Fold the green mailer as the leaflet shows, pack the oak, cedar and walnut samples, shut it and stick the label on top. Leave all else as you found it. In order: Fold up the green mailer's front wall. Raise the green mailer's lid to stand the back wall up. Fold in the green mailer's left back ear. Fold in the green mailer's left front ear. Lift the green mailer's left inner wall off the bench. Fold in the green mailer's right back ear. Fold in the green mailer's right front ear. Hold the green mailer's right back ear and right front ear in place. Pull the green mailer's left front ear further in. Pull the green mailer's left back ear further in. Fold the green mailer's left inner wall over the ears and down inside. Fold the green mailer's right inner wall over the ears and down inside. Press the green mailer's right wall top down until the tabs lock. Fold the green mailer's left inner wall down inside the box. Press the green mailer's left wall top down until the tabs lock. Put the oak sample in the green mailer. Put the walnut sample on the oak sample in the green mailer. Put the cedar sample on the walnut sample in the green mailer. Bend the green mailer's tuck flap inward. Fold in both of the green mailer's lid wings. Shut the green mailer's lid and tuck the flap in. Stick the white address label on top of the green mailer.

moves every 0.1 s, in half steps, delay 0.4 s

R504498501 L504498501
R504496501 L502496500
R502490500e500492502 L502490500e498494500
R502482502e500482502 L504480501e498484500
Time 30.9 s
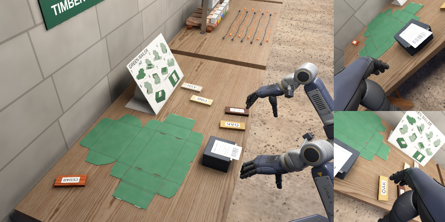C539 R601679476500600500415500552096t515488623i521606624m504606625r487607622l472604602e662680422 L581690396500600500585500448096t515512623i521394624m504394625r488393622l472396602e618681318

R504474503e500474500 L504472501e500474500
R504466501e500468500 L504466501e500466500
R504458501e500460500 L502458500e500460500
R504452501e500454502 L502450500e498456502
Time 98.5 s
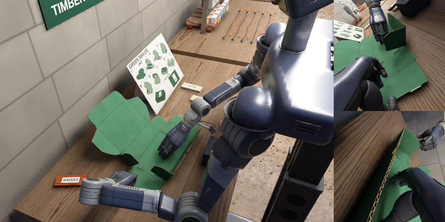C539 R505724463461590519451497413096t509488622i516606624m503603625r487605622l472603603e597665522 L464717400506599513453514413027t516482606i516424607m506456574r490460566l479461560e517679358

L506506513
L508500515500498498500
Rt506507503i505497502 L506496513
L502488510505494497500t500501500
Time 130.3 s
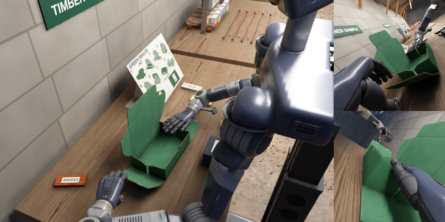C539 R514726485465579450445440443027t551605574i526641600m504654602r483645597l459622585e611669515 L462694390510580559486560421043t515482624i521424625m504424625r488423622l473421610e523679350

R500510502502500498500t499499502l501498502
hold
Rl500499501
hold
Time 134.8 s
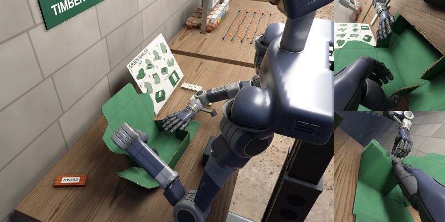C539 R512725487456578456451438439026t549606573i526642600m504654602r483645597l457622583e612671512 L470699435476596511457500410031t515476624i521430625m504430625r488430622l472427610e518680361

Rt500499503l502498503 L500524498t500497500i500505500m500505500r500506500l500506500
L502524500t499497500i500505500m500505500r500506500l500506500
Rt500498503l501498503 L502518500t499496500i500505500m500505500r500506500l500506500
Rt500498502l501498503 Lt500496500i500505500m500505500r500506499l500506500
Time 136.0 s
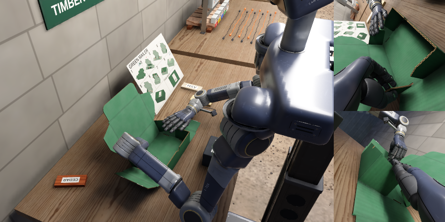C539 R512725487456578456451438439027t549606574i526642599m504654602r483645597l461624584e612671512 L470708435476596511457500410005t515468624i521447626m504448626r487447622l473447609e523682361

L515512494i500505498m501505498l500501500
L515512494
Rl499500501 L513510496r501502499
Rl500502499
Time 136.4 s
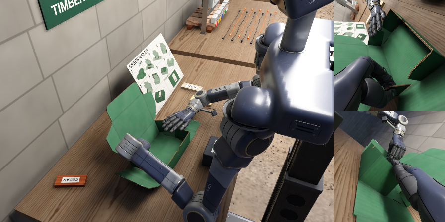C539 R512725487456578456451438439027t549606574i526642599m504654602r483645597l461621586e612671512 L473710435476596511457500410000t514463623i520449624m504447625r487446622l472449609e526683361

Rt501498503l500502498 Lm500503499r500501500
Rl501502498
hold
Rl500501498 L500502498
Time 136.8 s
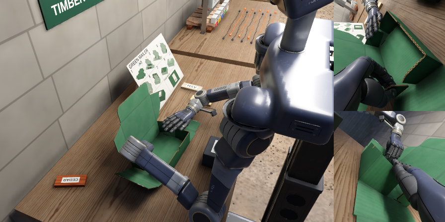C539 R512725486456578455451438439027t549606574i526642599m504654602r483645597l460621588e612671512 L475712434476596511457500410000t515463623i521449624m505449624r488448621l472450609e530685362

Rl500500499 L503504496503500505500
L505506495505500507500
L507506495505500509500
R500508500502500498500l499502497
R502510500501500496500l499502496 L502502498
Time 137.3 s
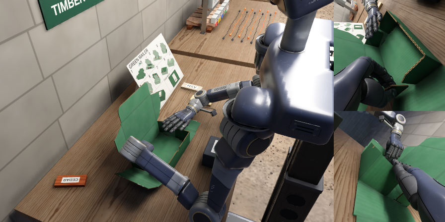C539 R512725486456578455451438439027t549606574i526642599m504654602r483645597l460623586e612671512 L475712434476596511457500410000t515463623i521449624m505448625r487447622l472450609e530685362

R504510499499500494500l499502495
R504510499499500492500l499502496
R504510499499500492500
R506510499499502492500l500501500
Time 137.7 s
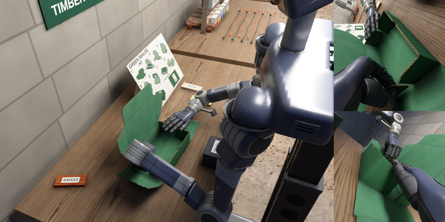C539 R512725486457578455451438439027t549606574i526642599m504654602r483645597l461621588e612670512 L476713434471595514457500410000t515463623i521449624m504448625r487447622l472450609e536686363

R504510499499502494500l500499502
Rl500499501
hold
Rl500499501
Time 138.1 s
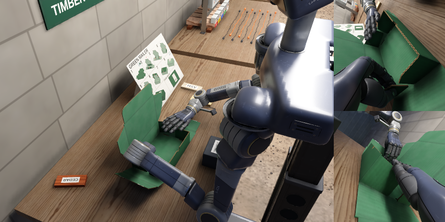C539 R512725486461579453448439441027t549606574i526642599m504654602r483645597l460623584e611670513 L476713434471595514457500410000t515463623i521449624m504448625r487447622l472450609e536686363

Rl500499502 Lt503489496i500506498m500504498
Lt501494498i500503499m500502499r500501500
R504510499503500496500e497496508 Lt499500500i499500500m500500501r500500501
R504510499501500496500 Lt500501500i500498500m500498500r500498500l500498500
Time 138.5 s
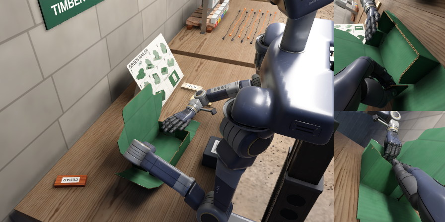C539 R513726486463579452446439442027t549606574i526642599m504654602r483645597l460623584e611670514 L476713434471595514457500410000t515463623i521449624m505448625r487447622l472450609e536686363

Rt502498503i501501498 Lt500503500i500497500m500497500r500497500l500497500
Lt500503500i500496500m500496500r500496499l500495500
Ri501502497 Lt500508500i500490500m500489500r500493499l500488500
Rt503497502i500503497 L504484499t500516501i500485501m500486500r500483500l500478500
Rt504497502 L507458497t500515501i500483501m500483500r500486500l500480500
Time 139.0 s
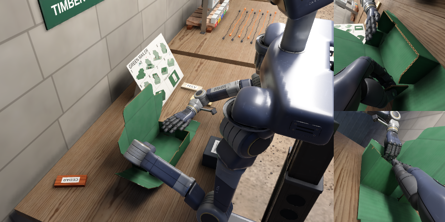C539 R513726486464579451445439443027t549606574i526642599m504654602r483645597l460624584e611669514 L476713434471595514457500410001t515464624i520448624m504447625r487446622l472450609e536686363

Ri500503497 L507440493i500486500m500487500r500490500
Rt505497502i500502497 L505434491502498498500i500492500r500493500l501493499
Rl499497503 L501440482505496493500i500496500
Rt504498502 L495446467507496483500e467488481
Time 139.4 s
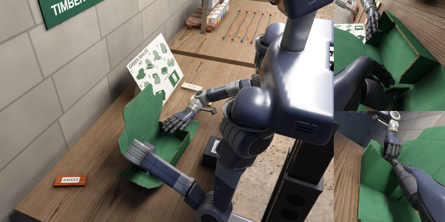C539 R513726486463579451445439443026t549606575i527641600m504654602r483645597l460624584e611669514 L476712434471595514457500410014t515470624i521441624m504440625r487440621l472441610e535686363

Rt503498502i500501498l499497503 L489452454510494473500l500499500e467486477
Ri500501498 L486460447513492470500e473488478
Ri500501498l500497503 L485464443513490468500
Rt502498502 L483466443513490468500
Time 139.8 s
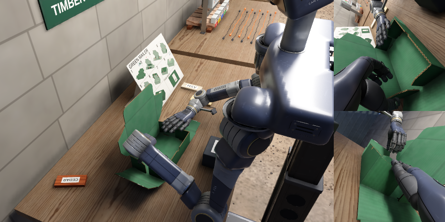C539 R513726486463579451445439443028t550605574i527643598m504654602r483645597l460624584e611669514 L477698431473595515458503409043t514483625i521425625m504424625r487425622l472422609e531685362

L479474438517490470500
Rl500497504 L474490431522490475500
Rt502499502 L469508424525490482500
Rt501499502l499497503 L466524420528490488500
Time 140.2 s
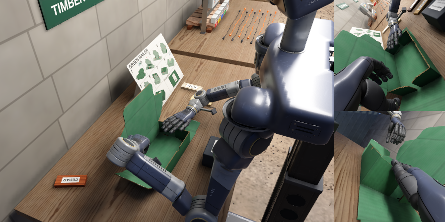C539 R513726486463579451445439443027t549605574i526641600m504654602r483645597l460623585e611669514 L475689421492597523465519408044t514483625i521424625m504424625r487424622l472421609e525682357

Rl499498503 L462534417532490491500
Rt502498501l499498502 L462540417533490493500
L469530437525492496500
R502512500503500496500l499497503 L486514470
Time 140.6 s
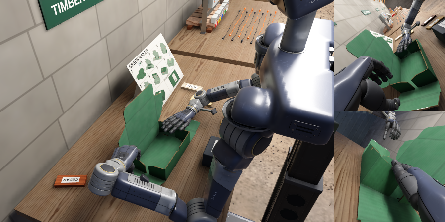C539 R513726486463579451445439443027t549606574i526641600m504654602r483645597l461623585e611669514 L470686407508592538478539411044t514483625i521424625m504424625r487424622l472421609e524681354

hold
hold
Rt502499501
Rt503499501 L502500502500500500500
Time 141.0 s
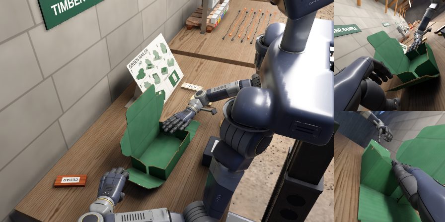C539 R513725486463579451445439442026t548606575i526641600m504654602r483645597l461624584e611669514 L463693392510581558486559420044t514483625i521424625m504424625r487424622l472421609e523680351

Rt502499501l497498501
Rt503499501l497498501 L502518500
Rt502499501l497498501 L502550502496500499500
Rl497498501 L503574507
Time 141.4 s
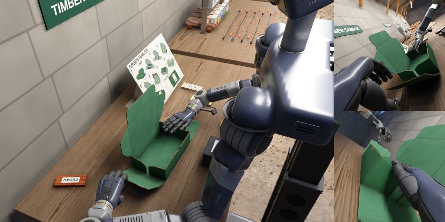C539 R513725486463579452446439442027t548605574i526641600m504654602r483645597l461623585e611669514 L462694390510580559487560421044t514483625i521424625m504424625r487424622l472421609e523680350

Rl497498500 L506580511496502501500e508502501
Rl497499499 L511570520496504501500
Rl497499498 L517550533498504502500
R500512502 L520524542500504500500
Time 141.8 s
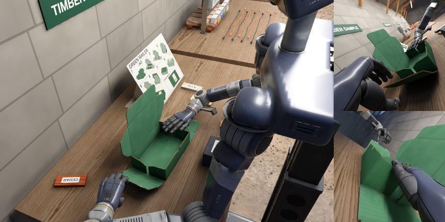C539 R513725486462579452446439442026t549606574i526641600m504654602r483645597l461623585e611669514 L462699390510580559487560421044t514483625i521424625m504424625r487424622l472421609e524680351

R495510503502500498500t502498502l498500497 L520494540504506499500
R495508505t502498503l499502496 L520476540508508499500
R493508505504500501500l501500500 L521472538512508498500
R495508503504500503500l501499502 L516478529510506498500
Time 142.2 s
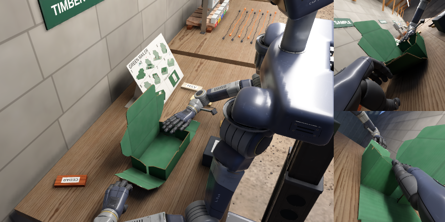C539 R513726486463579452446439442026t548606573i526641600m504654602r483645597l459624584e611669514 L464714395511581557485558420044t514483625i521424625m504424625r487424622l472421609e525681353

Rl502498503 L508488515
R500508502t498498504l502499503
Rl502499503
hold
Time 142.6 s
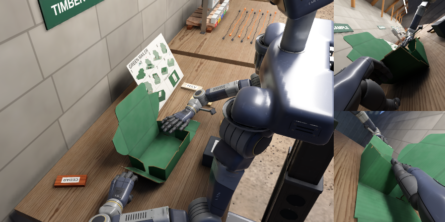C539 R512726486463579452446439442027t552606573i526641600m504654602r483645597l457625580e610669514 L468710403515578561481563424044t514483625i521424625m504424625r487424622l472421609e527683356

Rl501498503
Rl501497504
L503498507502502498500
Rl501498502 L510492524509508497500
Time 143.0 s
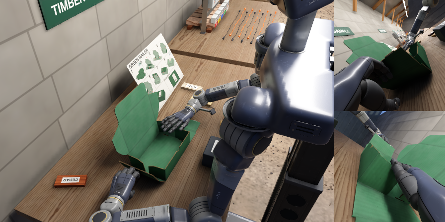C539 R512726486462579452447439442027t552605574i526641600m504654602r483645597l459624582e610670514 L469709406516577562481564426044t514483625i521424625m504424625r487424622l472421609e527683356

Rl500498503 L516486539512512498500
Rl500498503 L520486543513514496500
R502510500l500498502 L520490543513514496500
R504510499501500496500l500497504 L520492543513514496500t501500500m499499501
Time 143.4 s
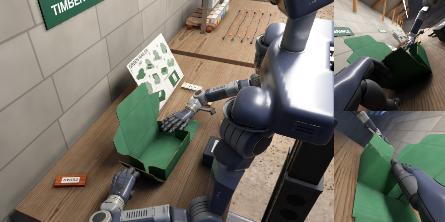C539 R512725486462579452447439442027t551605574i526641600m504654602r483645597l460624584e610670514 L470709406517576563481565426044t514483625i521424625m504424625r487424622l472421609e527683356

R507512497501500494500 L520494543511514496500
R507512497 L518496541509512495500
R509512497501500494500l499496504 L518498539507508497500
R509512495 L519498535
